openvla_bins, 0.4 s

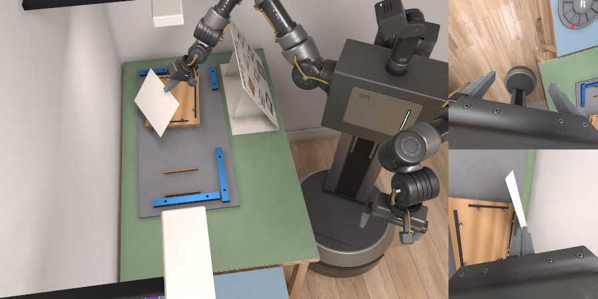R -212 -228 1652, -62 55 56, -68 -1 -73, 0. L 406 202 1093, 2 60 80, -92 -30 25, 110. Base. Camera 2166, -2 -60 -80

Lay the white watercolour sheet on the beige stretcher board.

123 93 144 136 171 162 1 128 128 128 128 128 128 255 128 128 128
